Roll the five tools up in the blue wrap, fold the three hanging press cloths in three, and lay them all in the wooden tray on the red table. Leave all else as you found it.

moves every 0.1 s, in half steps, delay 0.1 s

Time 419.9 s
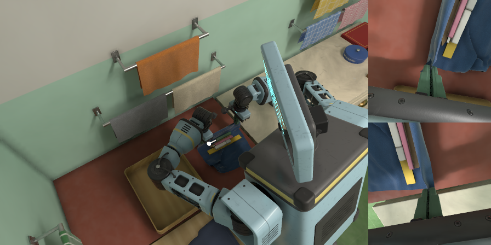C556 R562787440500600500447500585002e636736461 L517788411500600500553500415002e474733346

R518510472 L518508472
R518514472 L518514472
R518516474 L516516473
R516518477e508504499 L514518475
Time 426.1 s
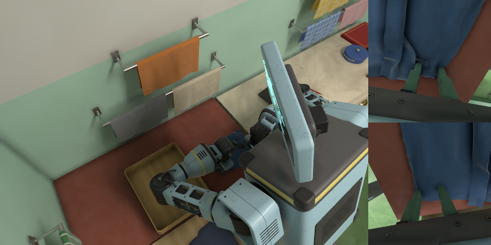C556 R579805403500600500446500584033e635752454 L538804384500600500553500415032e476747338

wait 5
R500502500
R500504500 L500504498
R500506500
R500506500
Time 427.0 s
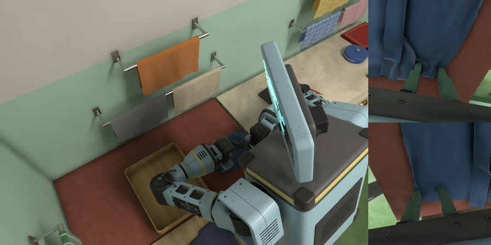C556 R579805403500600500446500584033e636752454 L538804384500600500553500415032e475747338

L500506500
R500506500502502500496 L500506500500500500496
hold
R498506504500500500494 L500504500498500498495
L498504500
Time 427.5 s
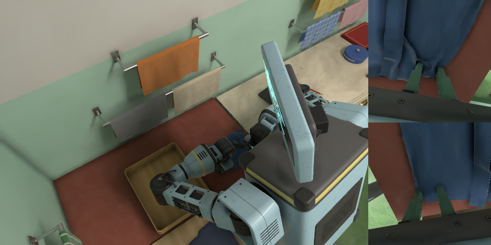C556 R579805403500600500447500585024e635752454 L539804384500600501553501415024e476747338

R498506504502500500497 L498506502498500500496
R498504504
R497504506502500500494 L498504500500500500496
R497506506 L498504502
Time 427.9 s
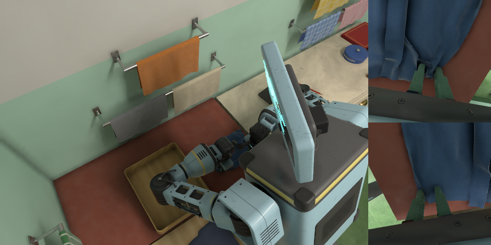C556 R578805403500600500447500584015e635752454 L538804384500600500553500415016e475747338

R498506504500500502497 L498506502498500500496
R498506504
R498506504500502500494 L498504500500500500494
R497506506502502500494 L496504502500500500494
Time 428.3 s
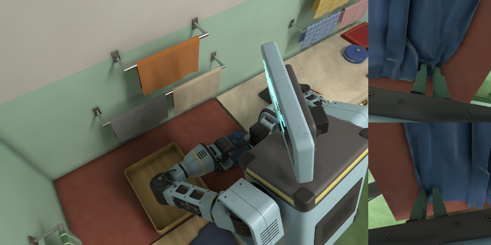C556 R578805403500600500446500584012e636752454 L538804385500600500553500415012e476747338

R497506506502500500495 L498506502
L498506502
hold
hold
